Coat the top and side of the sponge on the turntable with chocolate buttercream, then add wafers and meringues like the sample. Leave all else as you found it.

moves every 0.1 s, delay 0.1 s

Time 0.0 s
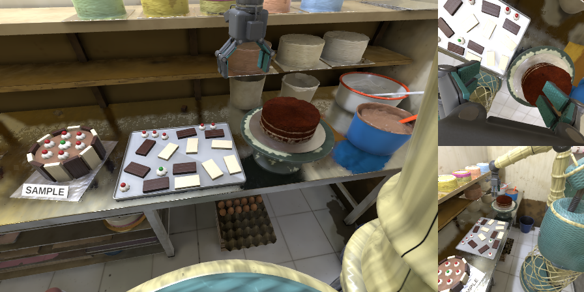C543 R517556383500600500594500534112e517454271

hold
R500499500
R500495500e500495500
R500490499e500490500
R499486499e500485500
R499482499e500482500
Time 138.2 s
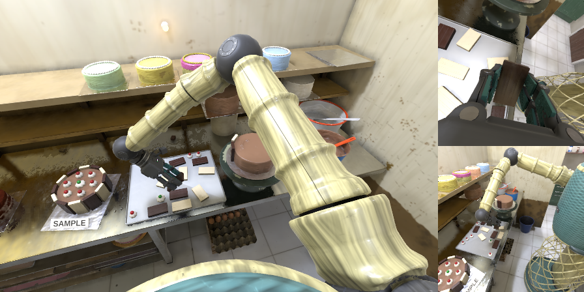C543 R455661368563577501522484404046e513543369

R534487500504486486500
R533488500505486487500
R534489501505486487500
R534490501506486487500
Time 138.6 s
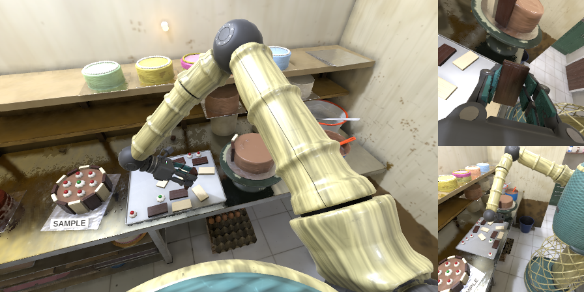C543 R470656368575563520538483409046e511535366

R535491501507485488500
R534492501508486489500
R534493502509486489500
R534494502510485490500
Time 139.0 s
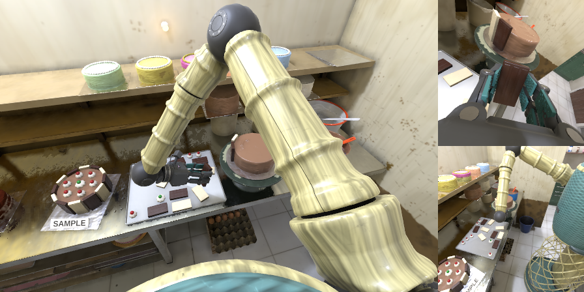C543 R485652369578546542554484417046e508528362

R533496501510485492500
R533497501511486492500
R533498502512486493500
R534499502512485495500
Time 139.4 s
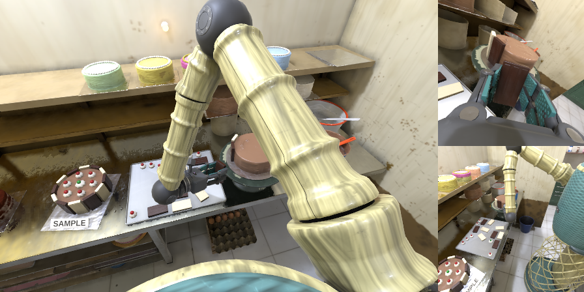C543 R500651370571528564569488428046e501526358

R534501502512485496500
R533503502512486497500
R529503502512488498500
R524503501510490499500
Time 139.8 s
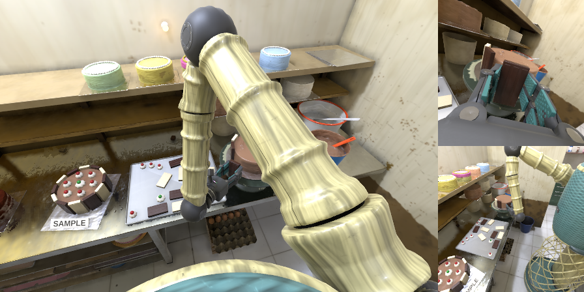C543 R516651372555509583584497445046e493533357

R516503501507493499500
R508502500503496500500
R503500499
hold
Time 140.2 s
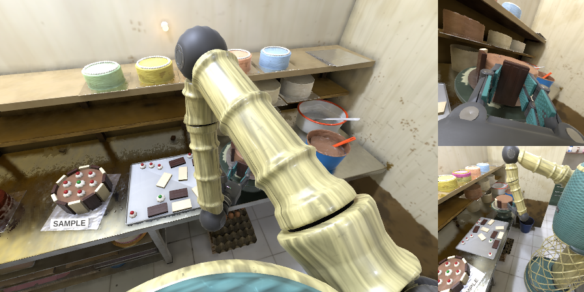C543 R522652372547501588588501453046e491538358

R500500500
R499500500501500500500
hold
hold
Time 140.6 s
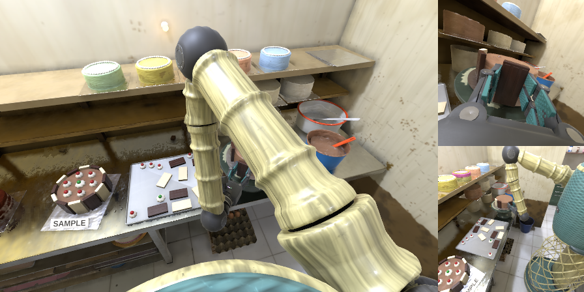C543 R522652372547501588588501453046e491538358

R503502506
R507504512
R509505515501500499500
R509505515
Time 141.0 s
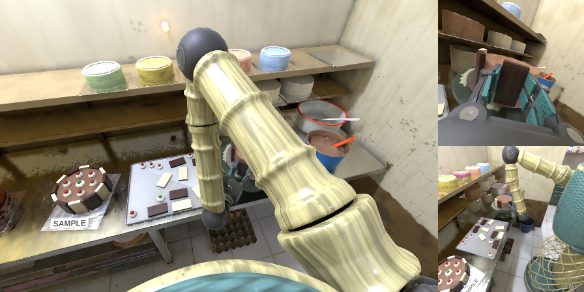C543 R524653375547500588588501453046e492538359

R506505511
R503504506
R501503502
R500501501500500500510
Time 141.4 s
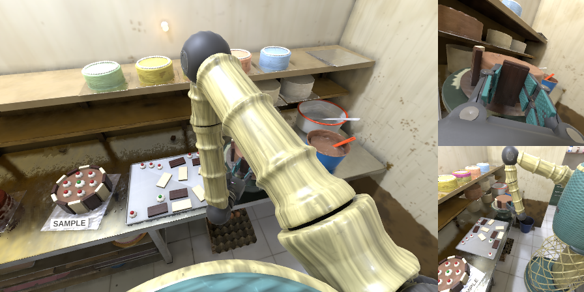C543 R526656380547499588588501453046e493540360

R500500500500500500508
hold
hold
R499499498
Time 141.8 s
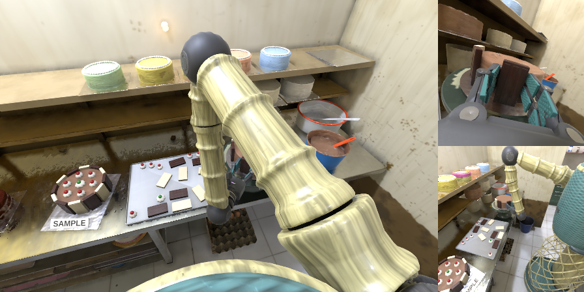C543 R527656380547499588588501453054e493541360

R496499493
R492498487
R487496483498500501500
R484496485495499501500
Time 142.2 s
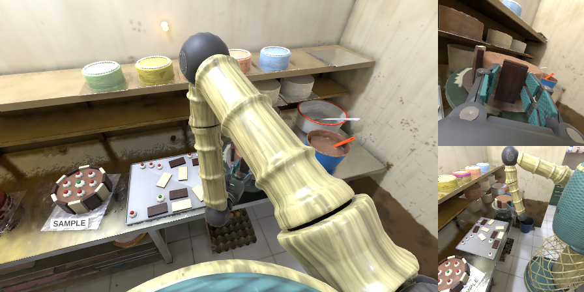C543 R525655377547499588588501453054e492541359

R482497495491498501500
R482499507487497502500
R481499514484497503500
R480500516482497503500
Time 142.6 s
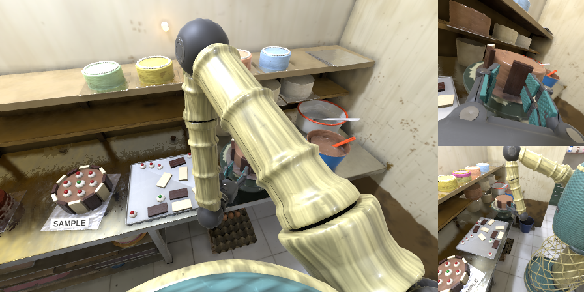C543 R517654375544512589590497456054e492532357

R479501516482496502500
R478501516482496503500
R477502516482496503500e534471499
R476503516481497503500
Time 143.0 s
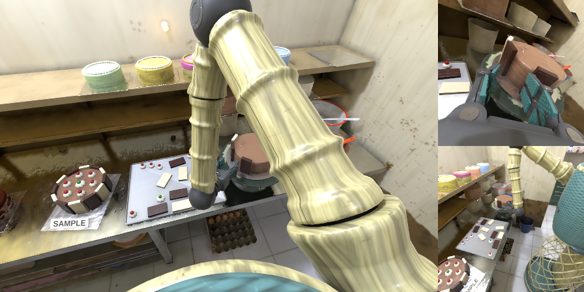C543 R508655382539536585592489462054e503517354

R476505516481497503500
R476505516482497503500
R475506516483497503500
R474508516483496503500
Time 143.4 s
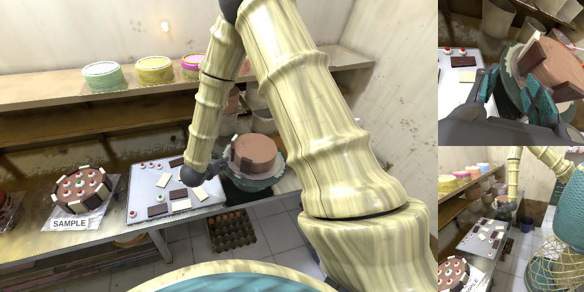C543 R497656389534559573594482470054e515509355

R474510516482496503500
R473512515483497504500
R472514515483496504500
R472515515483496504500
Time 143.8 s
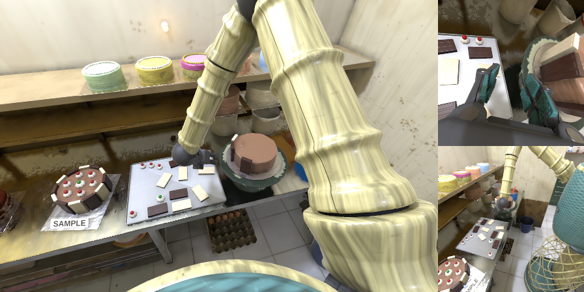C543 R485660396528577557596480480054e522509357

R470517515484496505500
R470521514485495505500
R469524513485494506500
R469526513486494507500
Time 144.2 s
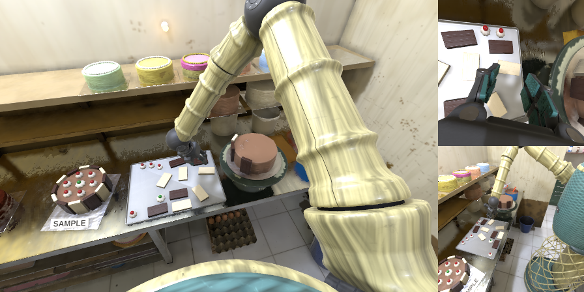C543 R472668402520590538598482492054e527518363

R468530512486493508500
R468532511487492509500
R470532509489492509500
R476528507491493508500
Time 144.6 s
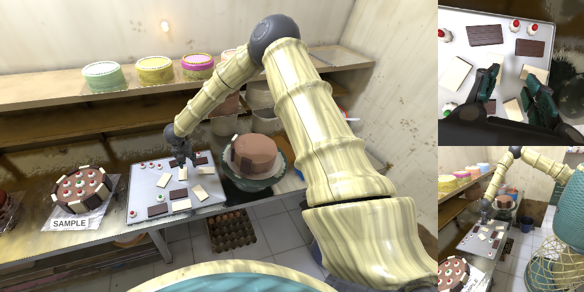C543 R458680408507598519600492505054e533537372

R485520503494495505500
R492511501497498503500
hold
hold
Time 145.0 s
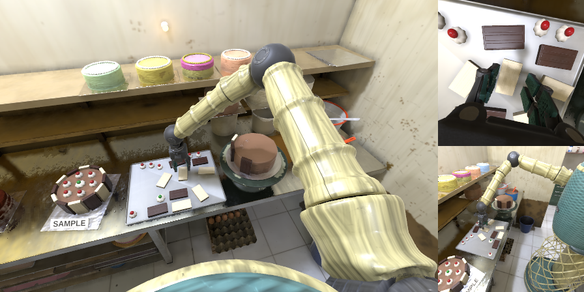C543 R450688410498600510599500513054e536551376

hold
R500501499
hold
hold
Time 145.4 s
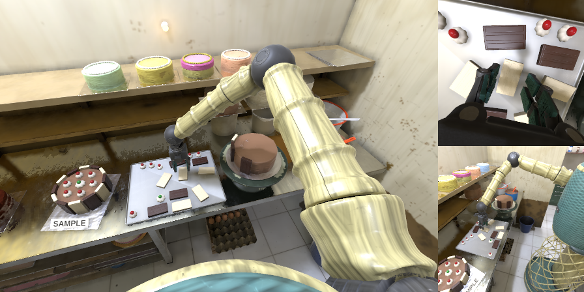C543 R450689410498599510599501513054e536551377

R500507500500499500500
R500515501
R500520501
R499519502
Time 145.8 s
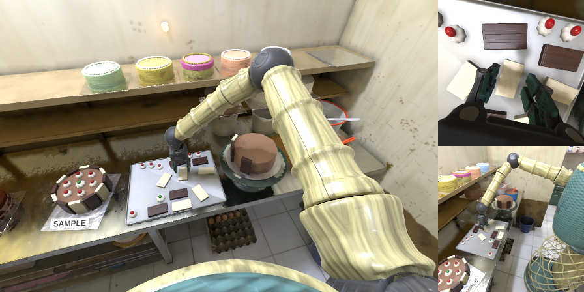C543 R450692410498599510599501514054e535554377

R499514501
R500509500
hold
R500500500
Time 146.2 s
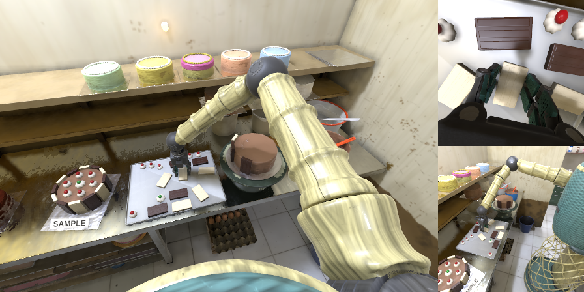C543 R450699411498600510599501513054e534559378

R500499500500500500488
hold
R500500500
hold
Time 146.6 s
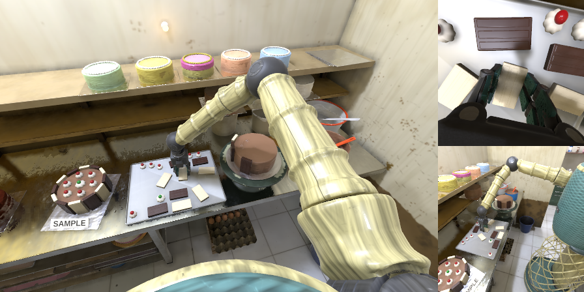C543 R450699411498600510599501513046e534559378

R500499499
R500493499500500500493
R500483498501500501504
R502469495502502502500e506472496
R504461492503504502500
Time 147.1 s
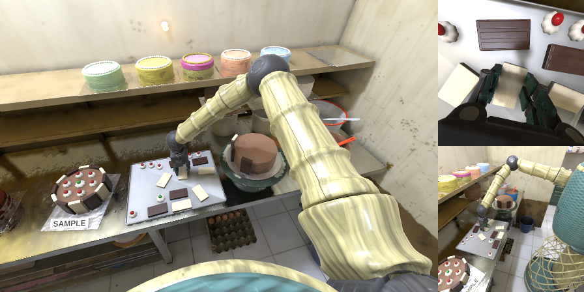C543 R450695410497599510599502513046e535556377

R506464491505506503500
R508474490507507504500
R509482491507508504500
R509484491507508504500
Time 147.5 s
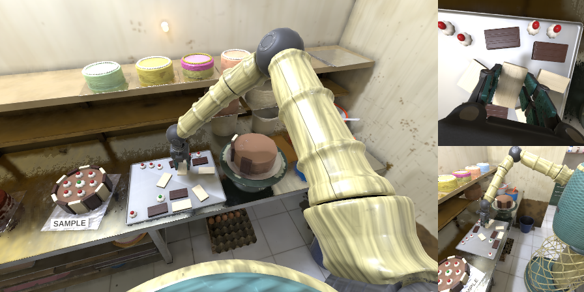C543 R453681407493598519600506505046e538540374

R508485492508508503500
R508486492508507502500
R508487493508507501500
R509487493508508501500
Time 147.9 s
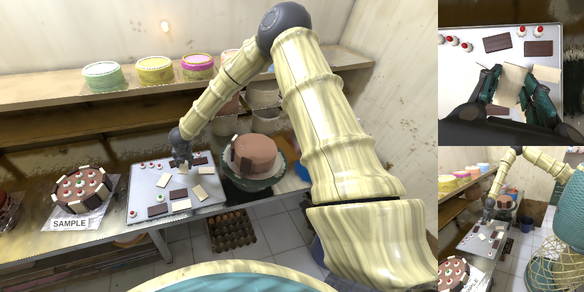C543 R456675403491595531599511495046e536528369

R511487492509509501500
R512485492510510501500
R513484491511511500500
R515484491513513499500
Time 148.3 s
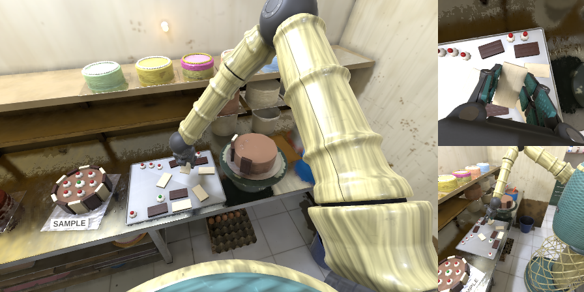C543 R461669400493590544597515484046e536521366

R516485491514513498500
R516486490514513496500
R517487490514513495500
R517488491513514494500
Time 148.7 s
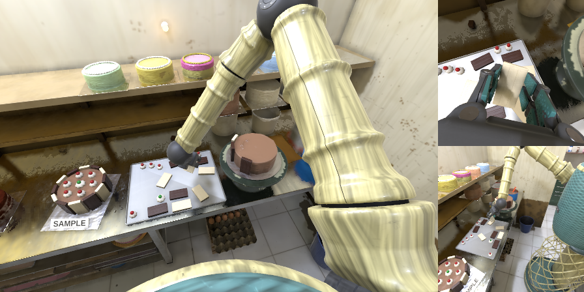C543 R468662396505579561593518469046e532517364

R517489492513514493500
R518490492513513492500
R518491492512513491500
R517492493511513491500
